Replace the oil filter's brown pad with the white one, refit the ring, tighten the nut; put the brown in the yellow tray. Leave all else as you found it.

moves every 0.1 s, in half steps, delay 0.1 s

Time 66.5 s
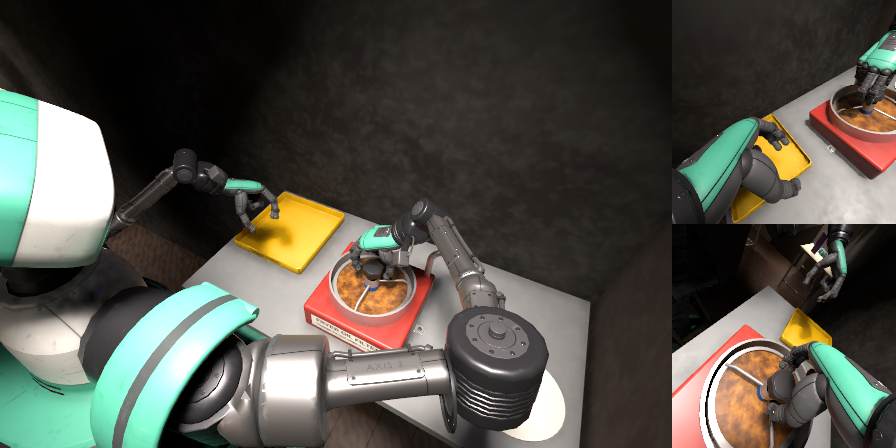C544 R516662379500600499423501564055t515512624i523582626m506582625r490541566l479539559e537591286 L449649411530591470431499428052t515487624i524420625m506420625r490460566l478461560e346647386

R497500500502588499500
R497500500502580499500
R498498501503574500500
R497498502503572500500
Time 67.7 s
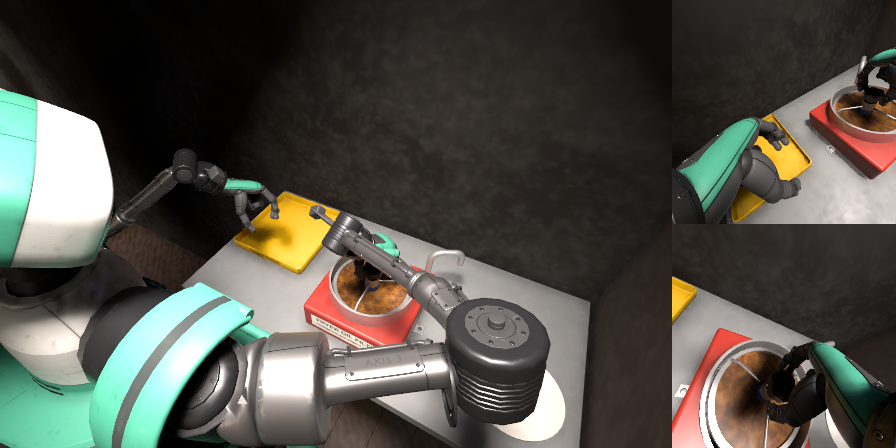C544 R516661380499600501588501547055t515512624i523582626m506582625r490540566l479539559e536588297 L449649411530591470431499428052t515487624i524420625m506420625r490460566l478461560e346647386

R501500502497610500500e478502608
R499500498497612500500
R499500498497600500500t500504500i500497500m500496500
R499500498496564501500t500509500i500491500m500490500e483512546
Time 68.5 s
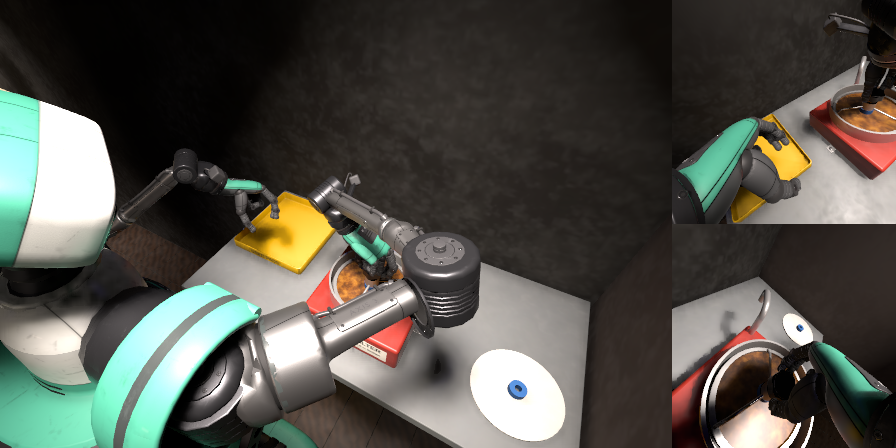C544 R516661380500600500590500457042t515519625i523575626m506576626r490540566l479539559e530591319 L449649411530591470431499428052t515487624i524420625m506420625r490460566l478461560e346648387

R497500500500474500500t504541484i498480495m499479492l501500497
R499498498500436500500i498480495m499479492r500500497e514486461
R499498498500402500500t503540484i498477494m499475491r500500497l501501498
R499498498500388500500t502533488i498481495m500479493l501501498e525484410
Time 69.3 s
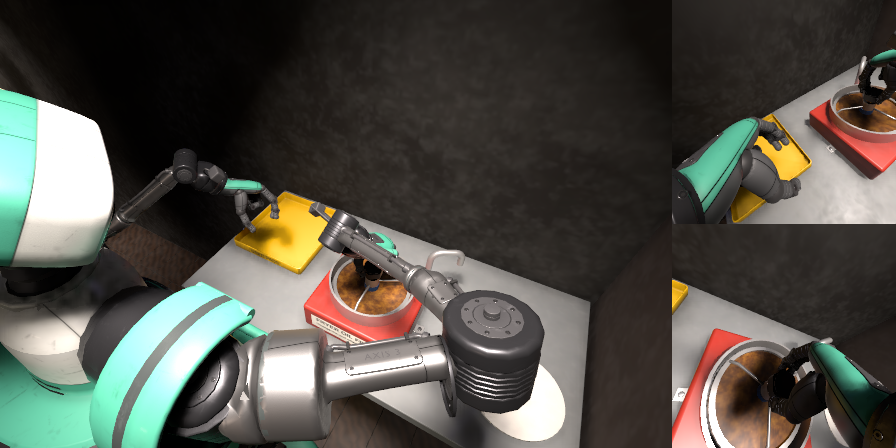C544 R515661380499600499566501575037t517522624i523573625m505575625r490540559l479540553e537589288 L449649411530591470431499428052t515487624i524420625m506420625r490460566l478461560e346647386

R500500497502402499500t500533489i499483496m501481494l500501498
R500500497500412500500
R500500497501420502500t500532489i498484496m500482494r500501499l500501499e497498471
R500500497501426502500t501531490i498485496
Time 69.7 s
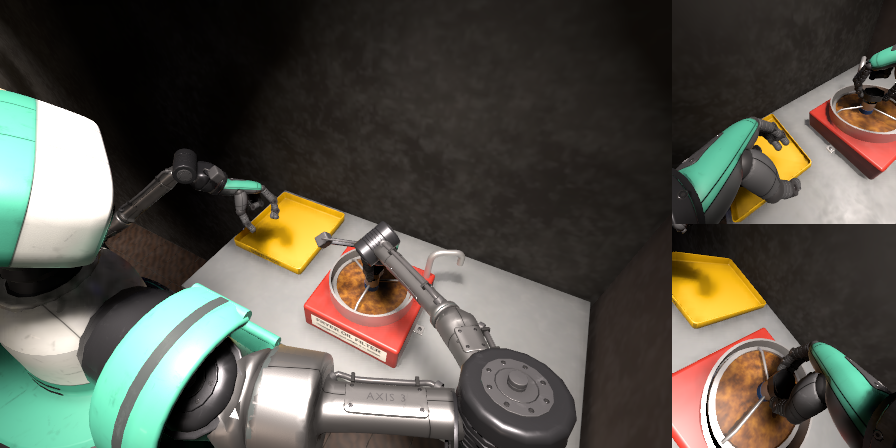C544 R515661379501600499512501599038t515522624i524573625m507575626r490541557l478541551e537591277 L449649411530591470431499428052t515487624i524420625m506420625r490460566l478461560e346647386

R502500499501428502500t502530490m499482494
R502500499500430503500t502529491i498486497r499501499
R502500499501428502500
R502500499500422500500
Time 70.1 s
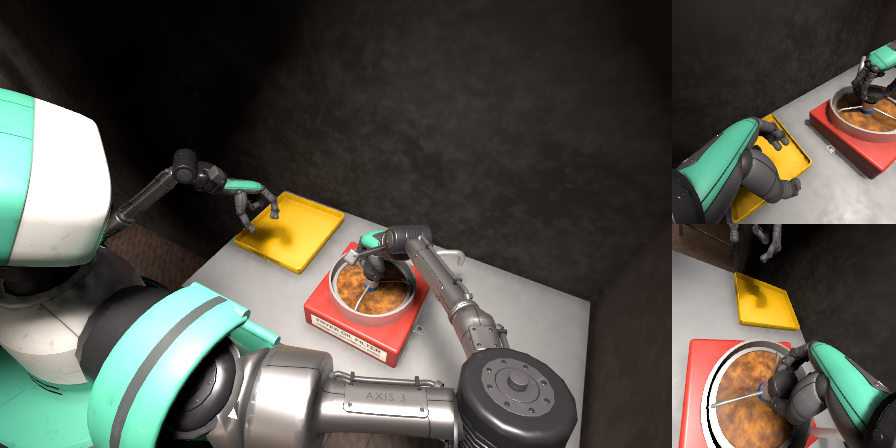C544 R516661379500600500453500588038t515521624i524573625m506575625r490542556l478542551e537590278 L449649411530591470431499428052t515487624i524420625m506420625r490460566l478461560e346647386

R503500500500412500500t502530490r500501500
R503500500500402500500
R503500500500392500500t502531490i498485496
R501498502498386501500t502532489i498484496m500482494e492502603
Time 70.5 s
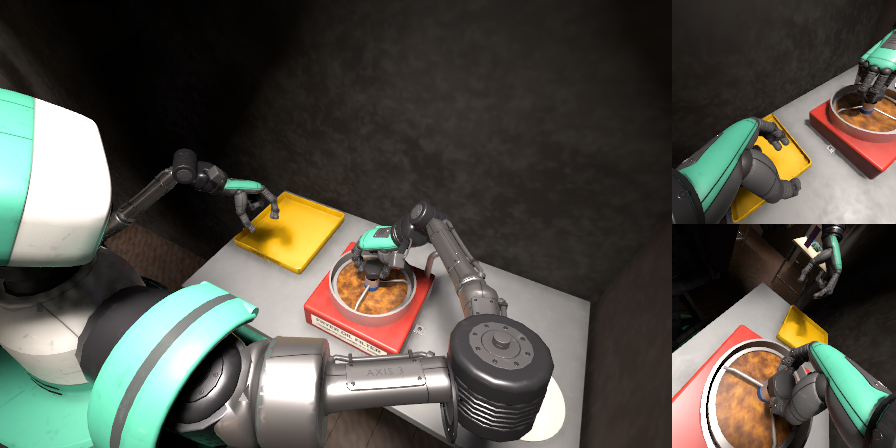C544 R516661378500600500411500545038t515521624i524573625m506575625r490543556l478542551e537592288 L449649411530591470431500428052t515487624i524420625m506420625r490460566l478461560e346647386

R502498503498384501500t502533489m500481494
R501498504499384498500e475500608
R500498503499384498500
R500498503499384498500e466494587
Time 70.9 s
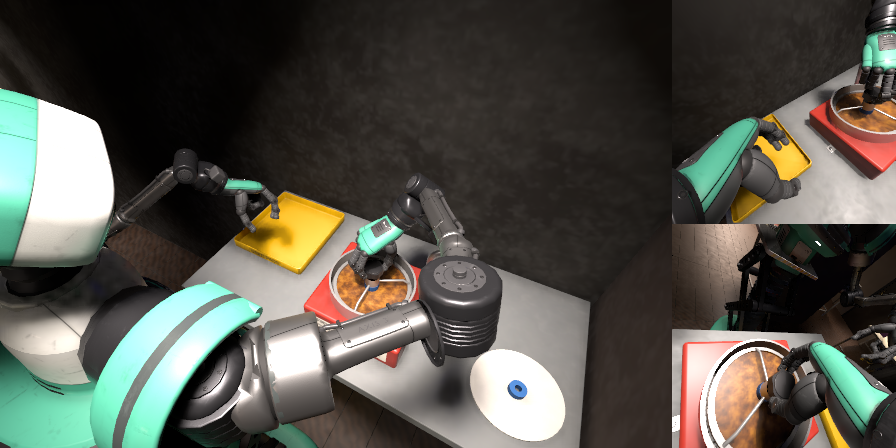C544 R517661379500600501408500462038t516521624i524573625m507574625r490543556l478542551e533593310 L449649411530591470431499428052t515487624i524420625m506420625r490460566l478461560e346647386

R498498504499384498500
R498498504498384497500e470488558
R498498504498384497500
R498498504498396497500e482478527
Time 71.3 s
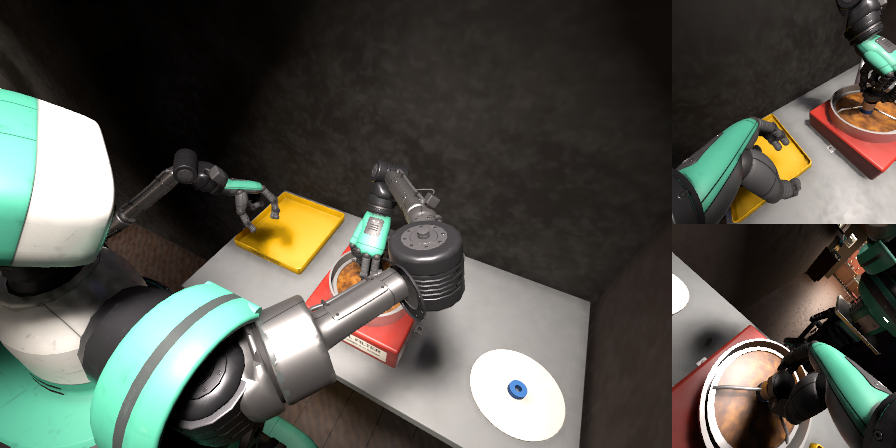C544 R517661379499600500479500402038t517521624i524573625m507574625r490543556l478542551e525591326 L449649411530591470431499428052t515487624i524420625m506420625r490460566l478461560e346647386

R497498502499438498500
R497498502500478497500
hold
Rt500532489i498485496m499483494
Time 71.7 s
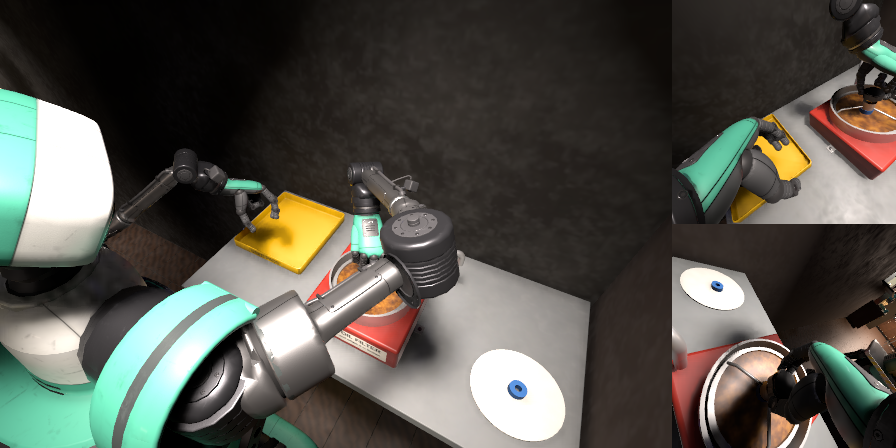C544 R517661380499600500507500400038t517521624i524573625m507574626r490543556l478542551e524589327 L449649411530591470431499428052t515487624i524420625m506420625r490460566l478461560e346647386

Rt499523494i499489498m499488496
R498498501t500507499i500497500m500496499
Rt500499500i500501500m501500500
Rt500499500m500501500
R500500500499506498500t500498500i499502500m500502500
R500500500499522498500t499498500m500502500
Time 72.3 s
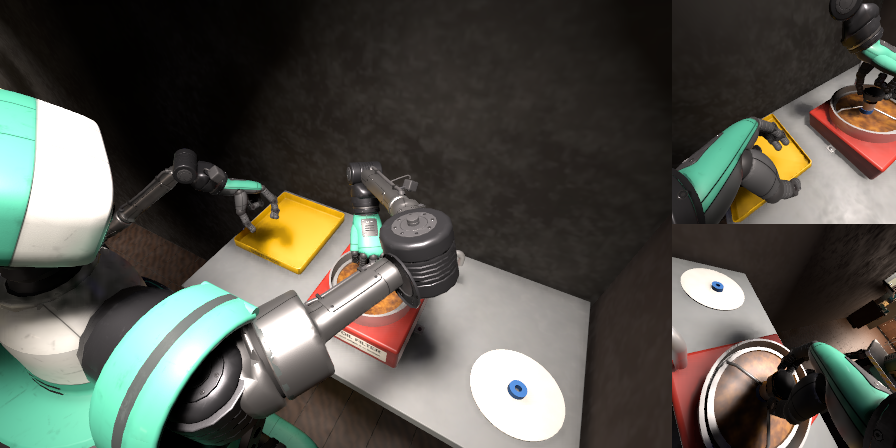C544 R517661380499600500507500400042t518519624i524575625m507576626r490543556l478542551e524588328 L449649411530591470431499428052t515487624i524420625m506420625r490460566l478461560e346647386

R500498500500544500500t499493500i500506500m500505500r500499502l500499501
R500498497502574499500t498493500i500507500m500505500l500499504
R502500496502598499500t498495500i500506500m499503500r500498506l500499503e518514473
R502500496500608500500i500502500r500499504l501499505
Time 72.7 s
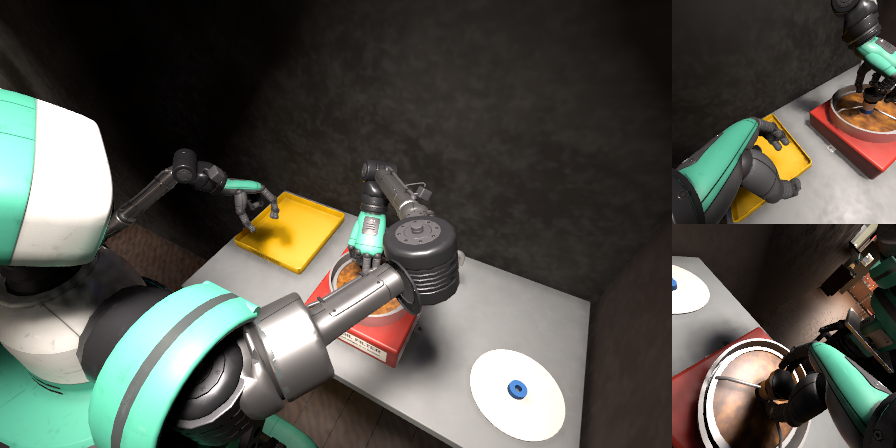C544 R517661379500600500456500410055t516512624i524582626m507582626r490541559l478540554e526592325 L449649411530591470431499428052t515487624i524420625m506420625r490460566l478461560e346647386

R500500497501610502500t499500500i500499500e529508443
R499500496501610502500r500500502l500500503
R499498496500612500500r500500502l500500502e531498412
R498500497500612500500r500500502
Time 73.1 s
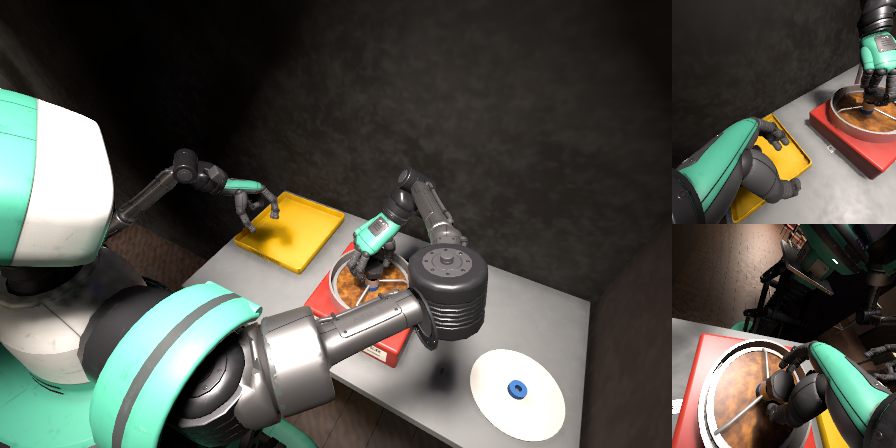C544 R517661379500600499404500473055t515512624i524581626m506582626r490541563l478540558e533593310 L449649411530591470431499428052t515487624i524420625m506420625r490460566l478461560e346647386

R499498498503610500500r500500502
R499500498503610500500r500500502l501500501e514492395
R497498500503610500500
R497498500502602499500
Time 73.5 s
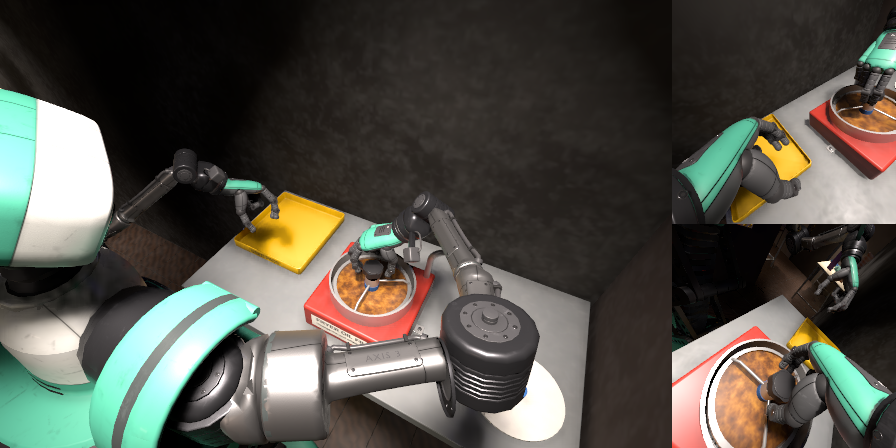C544 R516661379500600499415501552055t515512624i524581626m506582626r490541565l479540559e537591289 L449649411530591470431499428052t515487624i524420625m506420625r490460566l478461560e346647386

R497500500502596499500r500499501l500499501
R497500500502588499500
R496498501503580500500
R497498502503574500500
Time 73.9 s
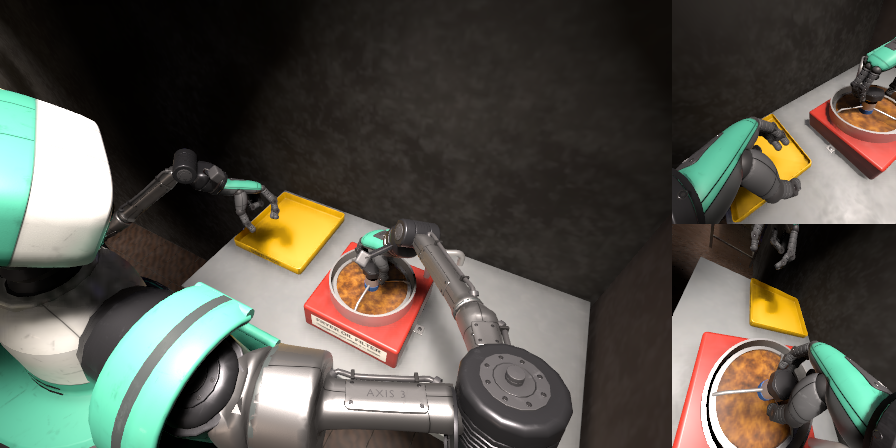C544 R516661379500600499465501594055t515512624i524581626m506582626r490540566l478539560e536591277 L449649411530591470431499428052t515487624i524420625m506420625r490460566l478461560e346647386

R498500501502572499500
R498498501502574499500
R500498503502574499500
R500498503502582499500e505490535
